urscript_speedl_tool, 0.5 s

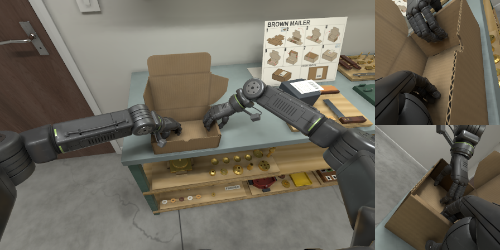R 102 505 427, -13 99 -2, -99 -13 -6, 18, tips 13 30 103, 18 59 105, 3 61 105, -10 62 102, -23 60 92. L -62 530 400, -3 100 4, -69 1 -73, 54, tips 11 -5 104, 17 -72 105, 4 -72 105, -10 -73 102, -23 -75 92. Base. Head -8 49. Camera 544, 0 75 66, 100 0 0

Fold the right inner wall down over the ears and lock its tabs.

speedl(in_tool([0.000, 0.000, -0.002, -0.18, 0.00, -0.01]), a=5) # right
rq_move(249) # right
set_thumb([0.001, 0.013, -0.006]) # right
set_index([0.001, -0.010, -0.003]) # right
set_middle([0.000, -0.005, 0.000]) # right
set_ring([0.000, -0.004, 0.001]) # right
set_little([0.000, 0.000, 0.000]) # right
speedl(in_tool([0.000, 0.000, 0.000, 0.00, 0.00, 0.00]), a=5) # left
rq_move(92) # left
set_thumb([0.000, 0.000, 0.000]) # left
set_index([0.000, 0.000, 0.000]) # left
set_middle([0.000, 0.000, 0.000]) # left
set_ring([0.000, 0.000, 0.000]) # left
set_little([0.000, 0.000, 0.000]) # left
set_base([0.000, 0.000, 0.000])
set_head([0.00, 0.00])
